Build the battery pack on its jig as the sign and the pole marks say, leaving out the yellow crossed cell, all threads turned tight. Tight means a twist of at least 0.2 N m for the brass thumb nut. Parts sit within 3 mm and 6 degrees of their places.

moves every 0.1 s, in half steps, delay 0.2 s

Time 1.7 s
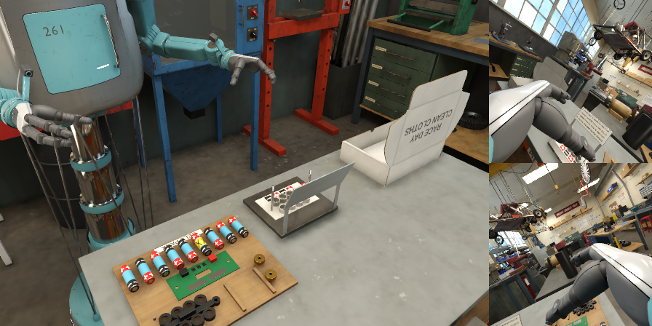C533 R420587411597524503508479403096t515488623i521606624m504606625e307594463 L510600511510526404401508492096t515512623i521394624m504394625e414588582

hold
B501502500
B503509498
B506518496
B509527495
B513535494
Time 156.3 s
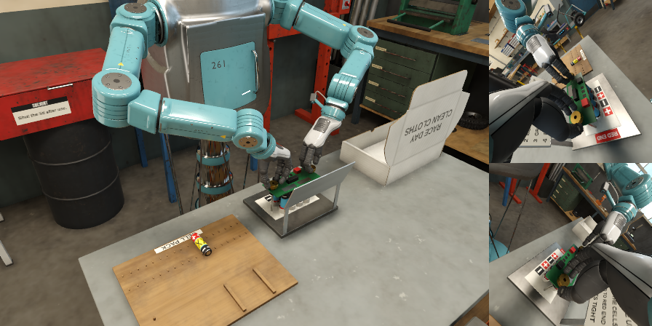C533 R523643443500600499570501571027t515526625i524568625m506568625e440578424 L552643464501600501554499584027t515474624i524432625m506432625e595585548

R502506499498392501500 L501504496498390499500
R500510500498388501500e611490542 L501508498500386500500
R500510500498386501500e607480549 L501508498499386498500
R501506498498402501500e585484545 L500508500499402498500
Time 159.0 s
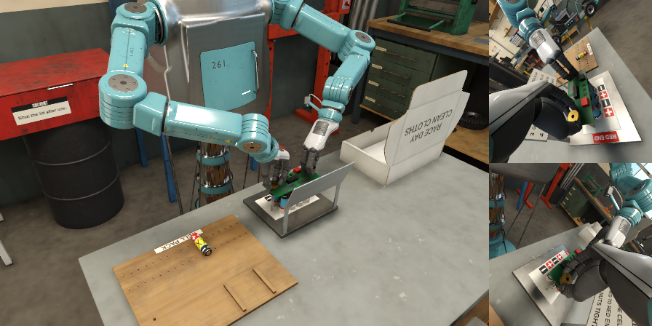C533 R523645444499600499573502569017t515532624i524564626m506564625e440577424 L552645464501600501556499583018t516469624i524436625m506437625e594586547

R502500499502572499500 L499498498500574500500
R502500499500576500500 L500498500500576500500
R502500499500582500500 L500498500500582500500
R502500499499590498500 L500498500500588500500t500484495
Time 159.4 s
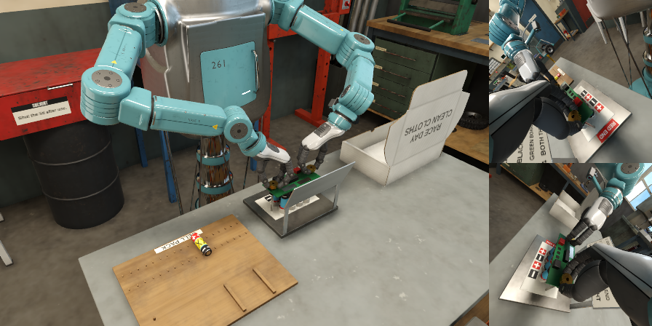C533 R523645444500600500598501520017t515531624i524564626m506563625e433575423 L552645464500600501592500540018t516469624i524436625m506437625e590586538

R503500497499600498500 L499500498500600500500e438476409
R503500497499610498500 L499500498500610500500
R503500497498614499500 L499498498499614498500
R501500498498608499500e583550539 L500498500499606498500
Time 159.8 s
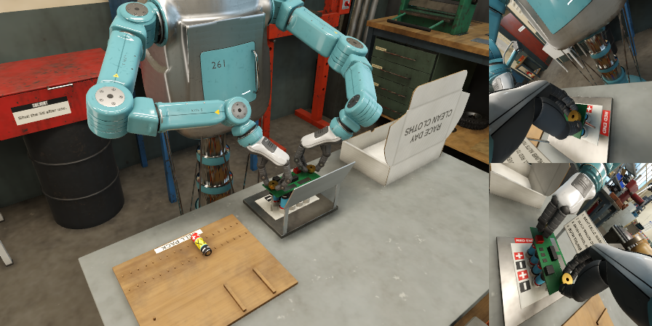C533 R523645444499600500590501457017t515531624i524563625m506563624e434586426 L552645463500600500597501476018t516469624i524437625m506437625e579584522

R501498498498570501500t502519494i498491497m500494498 L500498500500568500500
hold
hold
Lt499483495
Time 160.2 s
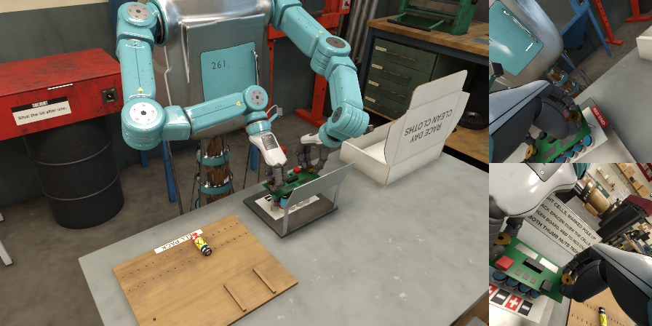C533 R523645444501600500541500409017t515530624i524563625m506563624e448596433 L552645463499600500559501419018t515470624i524437625m506437625e564580508

R501500498500500500500 L500498500499500498500
hold
R501498498500494500500t501510498i499496499m500497499 L500498500500496500500t500491498i499504499m500504499
R501498498501486502500t501500500i501500500m500499500 L500496500500488500500t501500500i500499500m500501500
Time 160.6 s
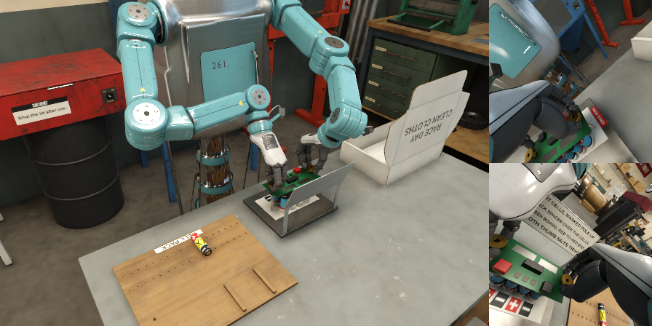C533 R524645444500600500539500408017t514530624i524563625m506563625e449597433 L552645463500600500558500418018t515470624i524437625m506437625e563580508

R501496498501464502500t500499500i500501500m500501500 L500494500500466500500t501501500m500499500e530496517
R499492498500434500500t500499500i500502500m500502500 L500492500500436500500t501501500i500498500m500499500
R499492498500410500500t500499500i499503500m500503500 L500492500500410500500t500502500i500498500m500498500
R499494498501394502500t500499499i500503500m500503500e433440467 L501494502500394500500
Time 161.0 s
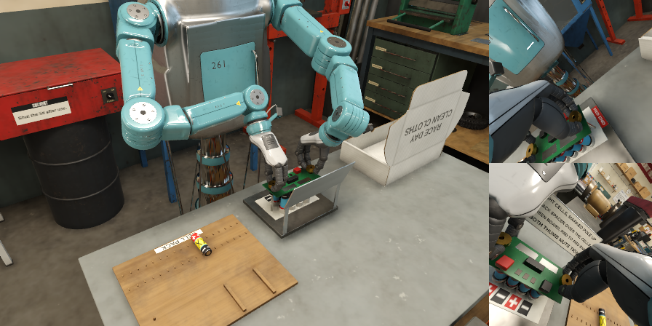C533 R524645444500600500549500413021t515528625i524563625m506563625e446595432 L552645463500600500567500426021t515471624i524435625m506436626e566580509

R500496500501390502500t499498499 L502494501500392500500m500499499
R498496501500398500500e468432476 L502498501501400502500t500501500m500498500e566508588
R498498501502406499500t500499500i500501500 L501500502499408502500t500501500i500499500
R499498496502416499500i500501500m500501500 L499500502499416502500t500501500
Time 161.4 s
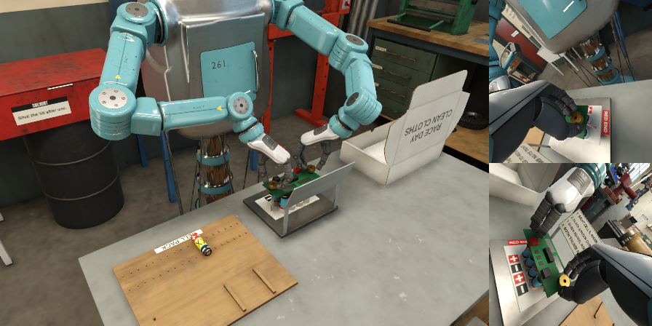C533 R523643444499600499594501467026t515526624i524567625m506567625e433584425 L552643463501600500599499488024t515473624i524433625m506434625e583583525

R503498495502424499500m501501500 L500500500500424500500
R503498497502428499500 L500502500500428500500i500499500
R503500497500426500500 L501502502500426500500
R502500499500422500500e534538511 L499500502500422500500e513506540
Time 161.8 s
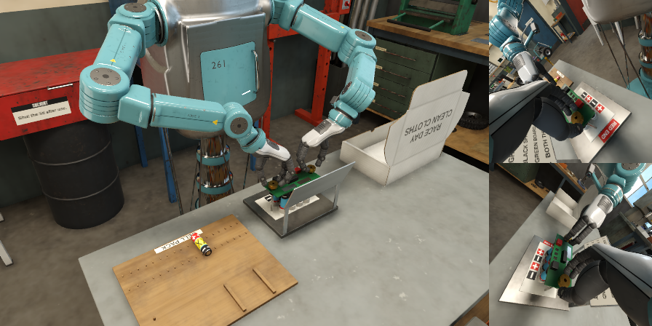C533 R523643444499600499596501529028t514525624i524568625m506568625e434573422 L552643463501600501588499548026t515474624i524432625m506432625e592583540

R501498502502418499500 L496500501501418502500m501499500e498540538
R498500501502410499500 L498502501501412502500e484560531
R502500499500402500500 L502502499500404500500
R502504501498396501500 L501502498498396499500
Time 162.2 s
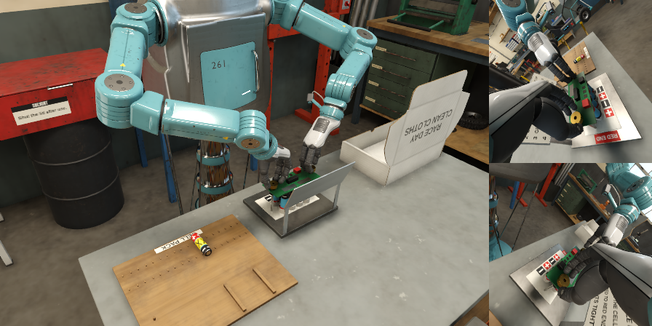C533 R523643443499600500566501575028t514525624i524568625m507568625e441578424 L551643464500600501549499587027t515474624i524432625m506432626e594586548

R500508500498390501500 L501504498498388499500
R502508499498386501500e610490546 L499508498499384498500
R502508499498388501500e603482550 L499508498499386498500
R501506498498420501500e569486539 L499506498499418498500
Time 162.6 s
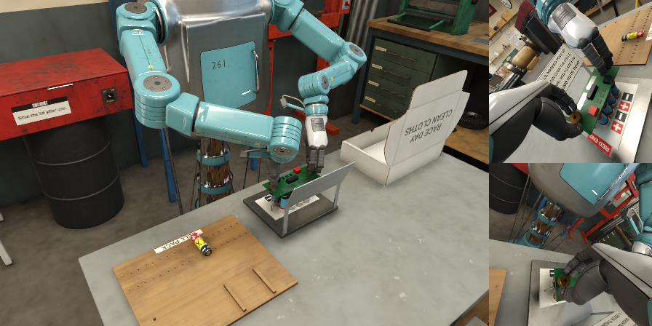C533 R524644444500600500497500600028t514525624i524568625m507568625e461580429 L551644464499600501476499597027t515474624i524432625m507431626e587599548

R499502498498464501500 L500504500501462498500
hold
R499500498498498501500
hold
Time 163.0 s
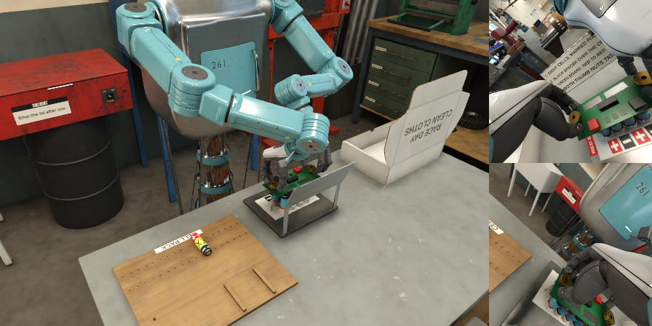C533 R524645444500600501443500582028t514525624i524568625m507568625e475577437 L551645463500600500427500568027t515474624i524432625m507431626e577606539

Ri500499500m500499500 Lt500499500m500502500
Rt501504500i500495500m500495500 L500500500500502500500t500495500i500504500m500506500
R500502500500502500500i500495500
R500502500500504500500i500494500m499500500 L500500500500502500500t500495500i500504500m500506500
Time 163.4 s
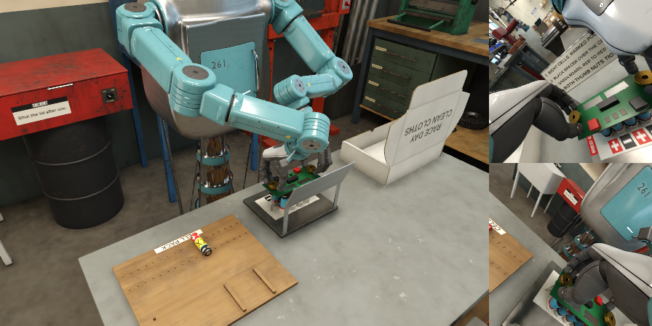C533 R524645444500600500443500582028t514525624i524568625m507568625e476577437 L551645464500600500427500568027t515474624i524432625m507432626e577606539

R499500498500504500500t500503501i500500499m500501500 L500500500500504500500t500501500i500504501m500501500
R499500498500534500500t500503500i499497499m500497499 L500500500500534500500t501498499i499500500m499502499
R499502498500576500500t501510497i499493498m500493498 L500502500500576500500t501490497i499503498m499506497
R500502500499602498500t501512496i499491498m500492497e412508452 L500502500500604500500t501482495i499506497m499509496e565452555
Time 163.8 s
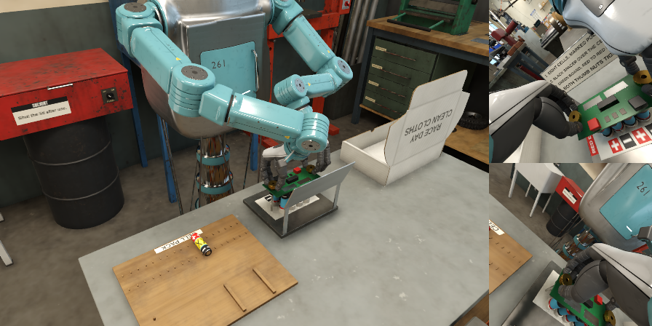C533 R524645444500600500444500583022t515528624i524564626m506566625e475577437 L551645464500600500428500569021t515472625i524436626m507436626e577606540

R500500500499612498500t502513496i499490497m500492497 L500500500501612502500t501479493i499509497m500510496
R501500498500608500500t502515495i498490497m499491497 L500500500501608502500t501481494i499508498
R501500498502600499500t502516495m499491497e407496472 L500500500501598502500e538438508
R499500498501594498500 L500500500501592502500t500482494
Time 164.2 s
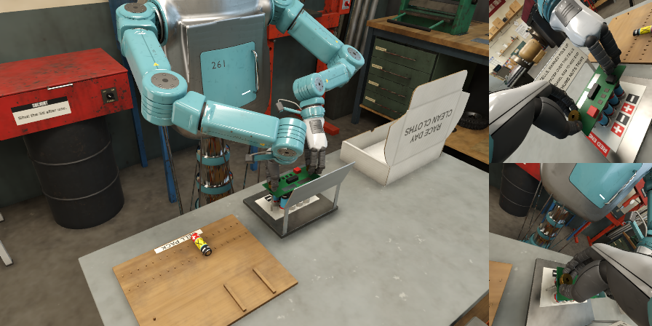C533 R523645444500600499507501600018t515531624i525563625m507564625e458579428 L551646464501600501486499599017t516469624i524436625m506437625e589597549

R499500498499590498500m500492497 L500500500501588502500
R501500498499586498500i498490497 L500500500501586502500
R501500498499582498500 L500500500500582500500
R499500498499576498500 L500498500500576500500
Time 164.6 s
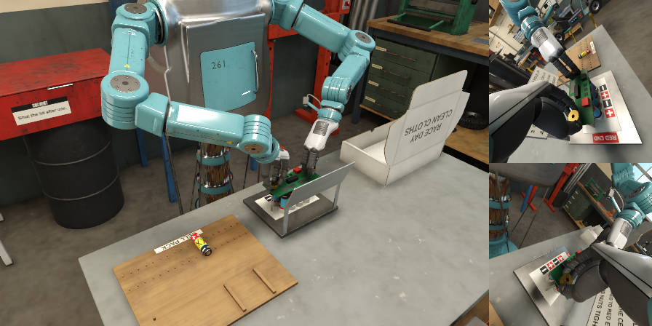C533 R523645444499600499570501572017t515531624i524563625m506563625e441578424 L552646464501600501552499585017t516469624i524436625m506437625e594586548

R499500498499572498500 L500498500499574502500
R500500500500574500500 L500498500501576502500
R500500500500580500500 L500500500500580500500
R501500498499586498500 L499500498499586498500
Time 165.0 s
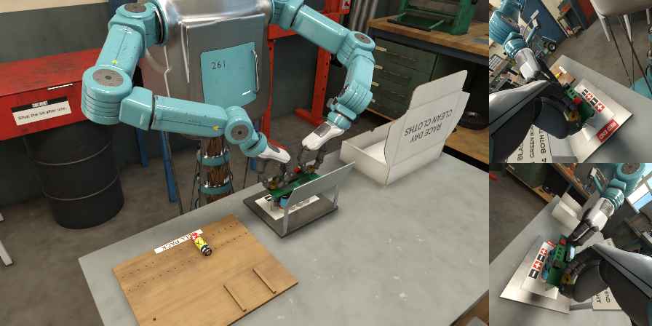C533 R523645444500600500597501524017t515531624i524563625m506563625e433575422 L552645463500600500590500543017t516469624i524436625m506437625e591586539

R501500498499596498500 L500500500499596498500e443480414
R501500498499608498500 L498500501500606500500e428468406
R501500498499614498500 L500500500500612500500
R501500498498614499500 L500500500499612498500
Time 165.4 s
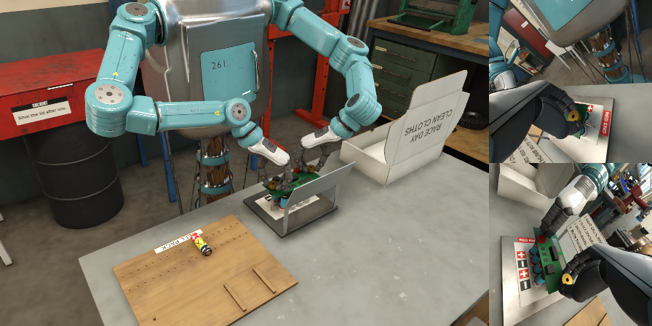C533 R523645444499600500593501462017t515530624i524563625m506563625e434585425 L552645463500600500598500482017t515469624i524436625m506437625e581585523

R500500500498582501500 L500498500501582498500
R500498500498536501500 L500498500501538498500
hold
Lt499485496i499506498m500508497
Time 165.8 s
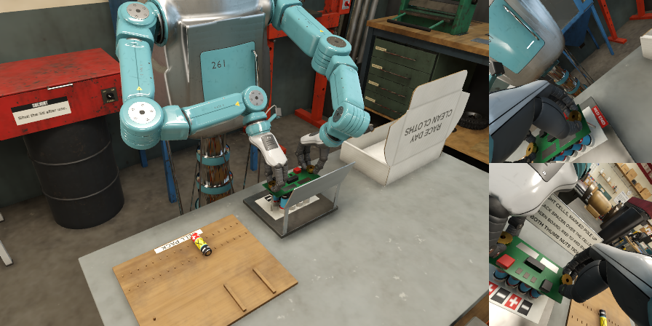C533 R524645444501600500542500409017t515530624i524562625m506562625e447596433 L552645463499600500561501420017t515469624i524437625m506437625e564580508

Rt502516495i499493498m500494498 Lt499489497i499505499m500506498
R499498498500494500500t501507498i499497499m500497499 L500498500500492500500t500495499i500502500m500503499
R499498498500484500500t500499500i499500500m500500499 L500498500500482500500t501500500i500499500m500500499
R499494498501458502500t500499500i500501500m500501500e471474477 L500496500500460500500t501501500m500499500
